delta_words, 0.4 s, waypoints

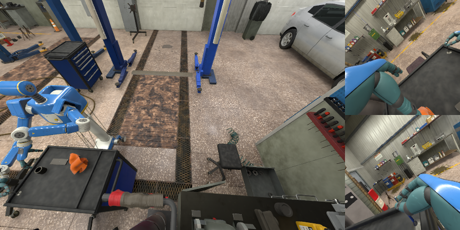R -1329 1121 64, 93 21 -31, -31 -5 -95, 2, tips 15 38 124, 21 55 125, 4 55 125. L -999 866 255, 0 100 0, 6 0 100, 96, tips 15 12 123, 21 -106 124, 4 -106 125. Base. Camera 2273, 0 80 61, 100 -1 0

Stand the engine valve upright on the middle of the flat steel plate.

R right 1 up 4 away 1 close 2t501510497i499493498m500498499 L right 0 tipaway 0
